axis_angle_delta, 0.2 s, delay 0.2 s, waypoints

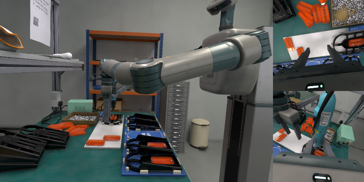R 632 -133 164, 76 28 -59, 35 -94 0, 36. L 643 42 76, -1 0 -100, 1 -100 0, 79. Base. Camera 531 885 328, -4 -99 -13, -100 3 4

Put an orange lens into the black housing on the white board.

right position: -0.2 0.2 -0.6; rotation: 0.59 -0.80 -0.11 0.8; gripper: 2.6
left position: 0.0 -0.1 0.0; rotation: -0.19 -0.98 0.03 0.3
base: 0.0 0.0 0.0
